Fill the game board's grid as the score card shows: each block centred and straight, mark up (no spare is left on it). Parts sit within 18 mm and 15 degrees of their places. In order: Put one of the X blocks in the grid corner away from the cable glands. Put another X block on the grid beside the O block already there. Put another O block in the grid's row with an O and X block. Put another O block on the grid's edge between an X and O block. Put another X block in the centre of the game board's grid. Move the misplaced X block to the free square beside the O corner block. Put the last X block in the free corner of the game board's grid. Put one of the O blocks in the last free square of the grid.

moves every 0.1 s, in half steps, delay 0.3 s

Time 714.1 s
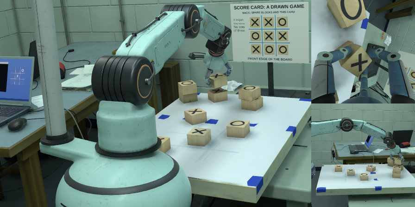C518 R549634750495579562561454565053t500461647i520512643m467524646e517557637

R497498392497482501500
R496500396497480501500
R497500394497480501500
R497500392497482501500
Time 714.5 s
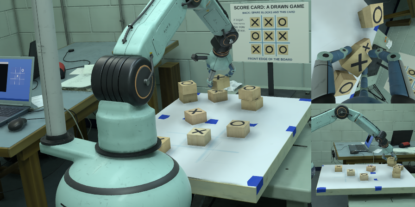C518 R548630727487578561552453571053t500460647i520512643m467524646e520535626

R497500392497482501500m510482496
R495500394499480502500
R496500396500480500500
R497500394498480499500
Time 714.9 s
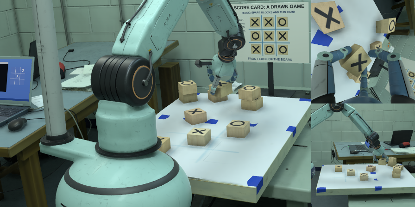C518 R547630704480579558542453578053t500460647i520512643m467523646e522523616

R497502394497482501500
R497502392497482501500
R497504392499480502500
R497508394499480502500
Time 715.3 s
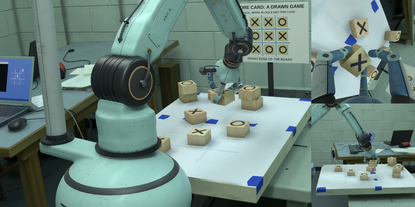C518 R546630680472579555531453583053t500460647i520512643m465522647e525515606

R496518396497480501500m510483496
R496524401497482501500
R498528414497484501500
R499530429499486502500
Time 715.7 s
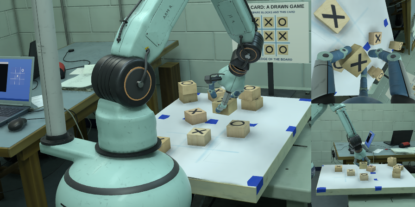C518 R545631657465578551520453586053t500460647i520512643m465522647e528511596

R500524449500488500500
R499514468
R499506485498496499500
hold
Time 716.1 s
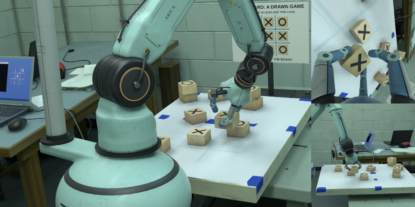C518 R544637638459578546510453588054t500460647i520512643m465522647e533512590

hold
hold
R499510502
R499520502
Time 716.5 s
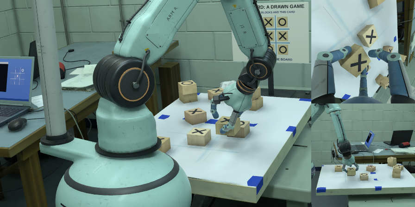C518 R543639633458579545506453588054t500460647i520512643m464522647e535512589

R502532501
R502542501
R500538500
R498532499
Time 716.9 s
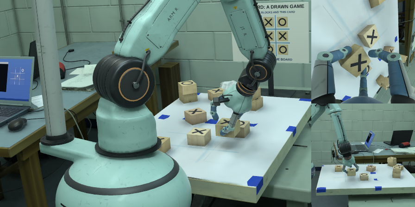C518 R543641634457579544507454588054t500460647i520512643m464522647e536514590

R498524499
R500514500
R500506500
hold
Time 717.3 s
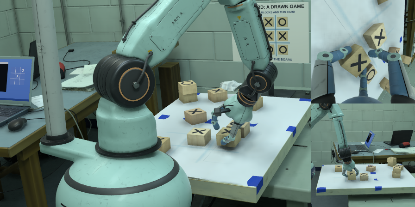C518 R543649634457579544506454588054t500460647i520512643m464522647e541520592

hold
Rt500506499m507492499
Rt500499500m501500500
Rt500498500i502501500m498501500
Rt500496500i504502500m496501500
Rt500490500i516509502m491503500
R500500500t500486500i520512503m489504500
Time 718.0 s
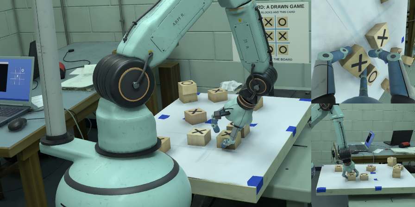C518 R543651634458579544507454588055t500461646i520512643m463524647e541521593

Rt500493500i518510503m494502500
Rm500499499
Rt500498500i505503500
hold
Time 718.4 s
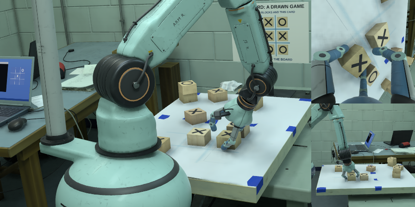C518 R543651634458579545507454588077t500451647i533519645m455527647e542521593

R500494500t500497500i502501500
R500482500
R500462500t500499500
R500440500t500501500
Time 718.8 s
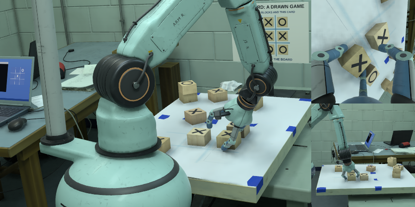C518 R543651634458579544507454588085t500450646i543525646m455526646e542521593

R508430518497508497500
R520434550494518493500
R527450576490522492500
R533468589488524491500
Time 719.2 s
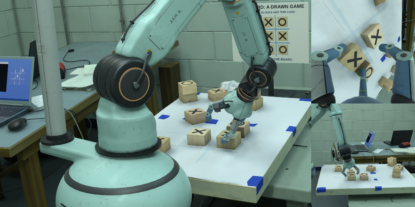C518 R543643634458579544506454588087t500448646i544525646m455526646e537515590

R537480597489526490500
R537490597491526490500
R538494599490526492500
R539498597488526491500
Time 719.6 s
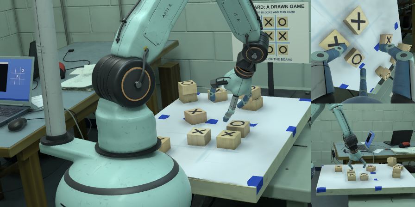C518 R549632648469584544518460590087t500449646i544525646m455526646e527509593

R538500599488528491500
R536500599488528491500
R536500599488526493500
R536502599489526494500
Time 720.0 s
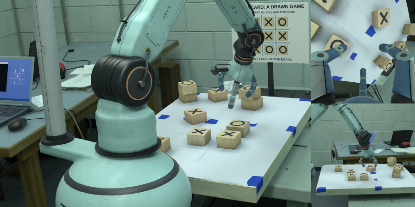C518 R558630670483590540533466588087t500449646i544525646m455526646e525513602

R538502599488526493500
R539502597487526495500
R535502590489524496500
R529502577491522497500
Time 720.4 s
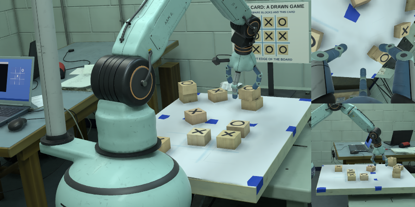C518 R567630691495594533549473583087t500449646i544525646m455526646e525524614

R523502560492516497500
R516502538494510498500
R509502522498506499500
hold
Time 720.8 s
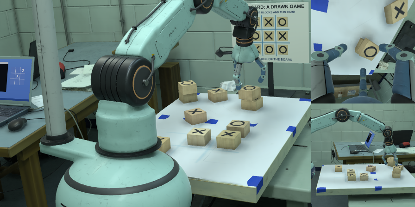C518 R575630711503597524563480575087t500449646i544525646m455526646e527544627

hold
hold
hold
hold
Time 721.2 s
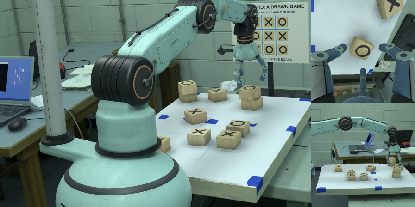C518 R577630716504598521567482572087t500449646i544525646m455526646e527557631

hold
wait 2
R503508503
R504516506
R502534505
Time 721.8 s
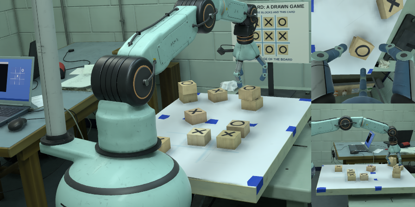C518 R577630716504598521566481572087t500449646i544525646m455526646e527556631

R501544503
R501546503
R502538501
R500528500
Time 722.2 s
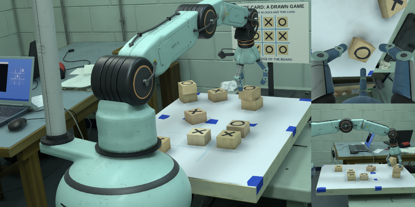C518 R578635717504598521566481572087t500449646i544525646m455526646e528561632

R500518500
R500510500
hold
hold
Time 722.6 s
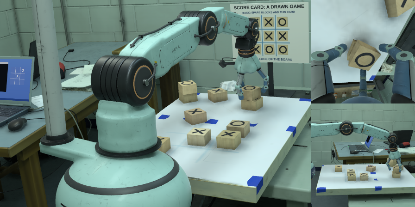C518 R578643717504598521566481572087t500449646i544525646m455526646e528566633

hold
Rt500512500i490494500m510494500
Ri489494500m511494500
Rt500512500i490494500m510494500
Rt500512500i493496500m506496500
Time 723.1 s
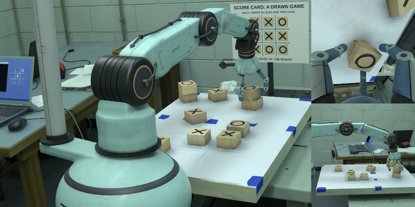C518 R578644717504598521566481572086t500449646i544525646m456526646e528566633

Rt500501500i497499500m503499500
Rt500501499i492497498m508496498
Rt500505497i486493496m514493496
Rt500507498i485493496m515493496
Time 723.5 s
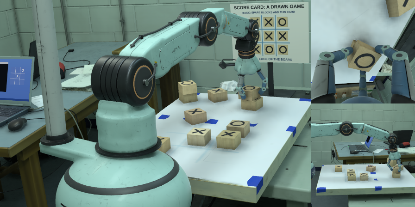C518 R578644717504598521566481572063t500465647i536520647m463520647e528566633

R500492500
R498480499
R496470488500492500500
R488466468500480500500
R481468448500472500500
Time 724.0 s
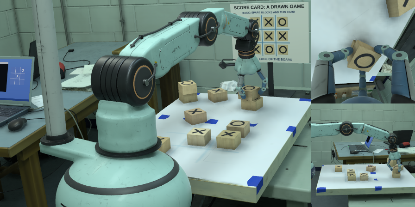C518 R578643717504598521566481572061t500465646i535518646m464519646e528566633

R476474433498466499500
R475482424498464499500
R473488422500462500500
R472492421499462502500i485495496
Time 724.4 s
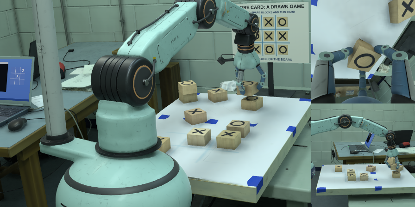C518 R575637711502598522556481580061t500465646i535518646m464519646e528550629

R472494421497464501500
R471496423497464501500
R471498423497462501500i486495497m515495497
R473500424497462501500
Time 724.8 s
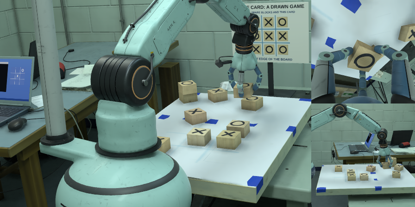C518 R569634694496597522531480593061t500465646i535518646m464519646e526531620

R472500421497462501500
R473500424498464499500
R473500424500464500500
R473498424499464502500
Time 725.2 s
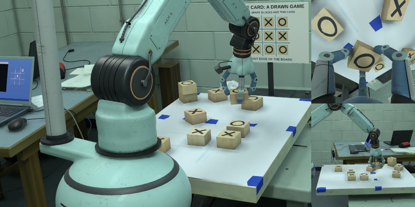C518 R562634677490598520504481598061t500465646i535518646m464519646e524521612

R471498423497462501500
R471500423497462501500
R472500421497462501500i486496497
R472500426498464499500m515496497
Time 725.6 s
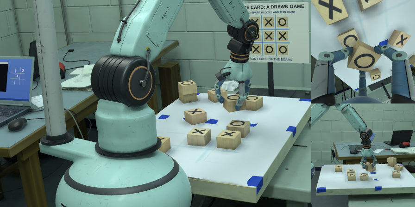C518 R556634660486598517477480595061t500465646i535518646m464519646e522513604

R473500424500464500500
R471504423499462502500
R471510423497462501500
R472514426498464499500
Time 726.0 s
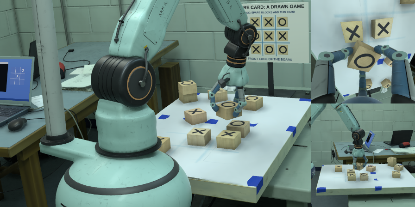C518 R549634643482598512451481585061t500465646i535518646m464519646e520507597

R472520426498464499500
R474524433498464499500
R478524443497470501500
R484520458499478502500i485496497
